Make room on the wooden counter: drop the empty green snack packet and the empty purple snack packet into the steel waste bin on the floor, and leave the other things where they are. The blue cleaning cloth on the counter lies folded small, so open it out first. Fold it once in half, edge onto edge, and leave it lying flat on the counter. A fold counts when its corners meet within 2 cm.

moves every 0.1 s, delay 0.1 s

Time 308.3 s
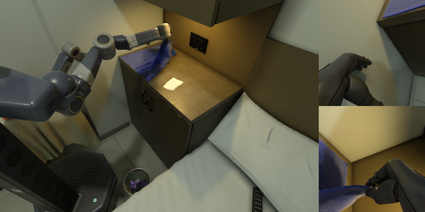C546 R515610514537578550474457587000t513539625i522551626m503548626r488547622l472549610e438582431 L393648480500600500487500401096t515512623i521394624m504394625r487393622l472396602e349653418

R527498485506514507500
R527502484507515507500
R527506484507515508500
R528510485507514508500
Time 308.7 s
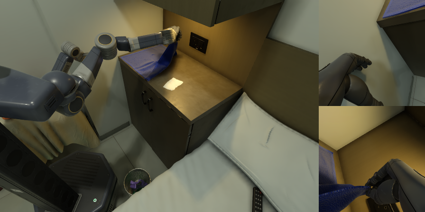C546 R528611507539578549499447585000t513539625i522551626m503548626r488547622l472549610e441583430 L393648480500600500487500401096t515512623i521394624m504394625r487393622l472396602e349653418

R529513484506515507500e511507497
R529517484506515507500
R529519484506514507500
R528523485506511505500
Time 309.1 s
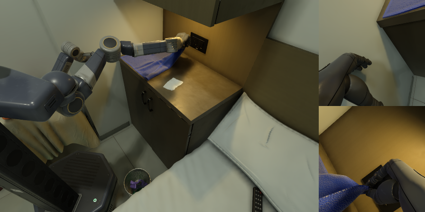C546 R541619501540578548523441577000t513540625i522551626m503548626r488547622l472549610e446587428 L393648480500600500487500401096t515512623i521394624m504394625r487393622l472396602e349653418

R526527485504509504500
R521530487502506502500e519519493
R517531490501502501500e520519489
R515532491501501500500
